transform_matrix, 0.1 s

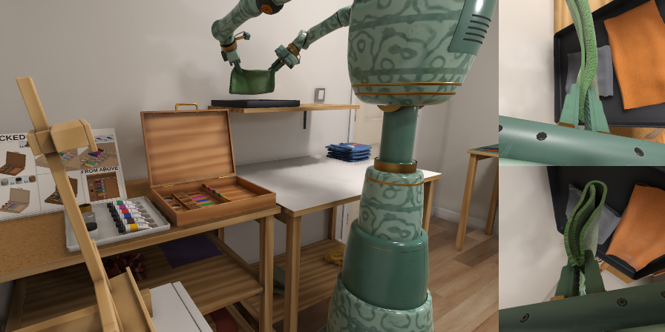R 693 -39 509, 42 60 -68, -72 -24 -65, 9. L 694 150 507, 38 -62 -69, -72 28 -64, 9. Base. Camera -522 945 397, 80 -56 -23, -57 -82 0
right matrix: 0.554 -0.720 0.417 0.693 -0.762 -0.239 0.601 -0.039 -0.334 -0.651 -0.682 0.509; gripper: 0.009
left matrix: -0.586 -0.715 0.381 0.694 -0.738 0.277 -0.615 0.150 0.335 -0.642 -0.690 0.507; gripper: 0.009
base: 0.000 0.000 0.000

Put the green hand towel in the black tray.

right matrix: 0.554 -0.721 0.416 0.693 -0.763 -0.240 0.601 -0.039 -0.333 -0.650 -0.683 0.509; gripper: 0.008
left matrix: -0.585 -0.716 0.381 0.694 -0.738 0.277 -0.615 0.150 0.335 -0.641 -0.691 0.507; gripper: 0.008
